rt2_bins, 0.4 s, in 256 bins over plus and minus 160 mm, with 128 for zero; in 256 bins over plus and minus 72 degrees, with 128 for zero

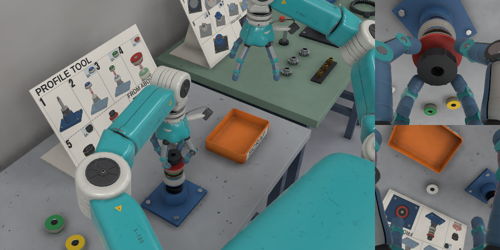R 456 -358 296, 0 0 -100, 0 100 0, 126, tips 0 -73 123, 72 0 123, 0 72 123, -72 0 123. L 458 -70 166, -1 0 -100, -93 -36 1, 49, tips 0 31 123, 31 0 123, 0 -31 123, -31 0 123. Base. Camera -130 463 950, 54 -53 -65, -70 -71 0

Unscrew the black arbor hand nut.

0 128 128 128 128 128 128 0 128 128 128 128 128 128 128 128 128 128 128 128 128 127 128 128 128 37 157 128 128 128 128 128 128 128 128 128 128 128 128 128 128 128
